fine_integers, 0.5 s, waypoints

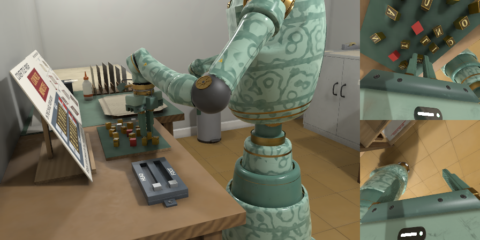R 250 -443 745, 0 1 -100, -1 -100 -1, 110. L 422 197 857, 0 0 -100, -66 -75 0, 16. Base. Camera 270 1151 1181, 5 -95 -29, -100 -3 -5
25011,-44257,74483,-31320,88,13,11000,42230,19714,85678,29352,-11168,40,1582,0,0,0

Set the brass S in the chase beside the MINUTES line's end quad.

25024,-44255,74483,-31320,90,12,11000,41770,21132,88932,29239,-11631,112,0,9,-11,-2
